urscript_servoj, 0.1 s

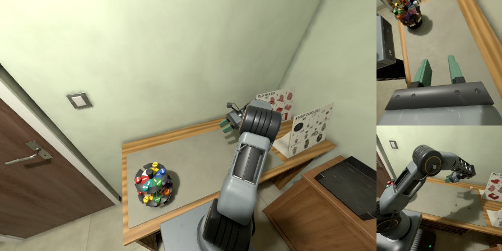R joints 47 40 79 39 98 45, 452 -250 265, 13 79 -60, 99 -17 -1, 38. Torso joints 578. Base. Camera 18 136 764, 70 -27 -66, -37 -93 0
servoj([0.8250, 0.7018, 1.3701, 0.6882, 1.7100, 0.7821])
rq_move(151)
set_torso([0.578])
set_base([0.000, 0.000, 0.0000])

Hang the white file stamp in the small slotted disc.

servoj([0.8916, 0.7405, 1.3478, 0.8336, 1.5719, 0.9099])
set_base([0.000, 0.000, 0.0001])
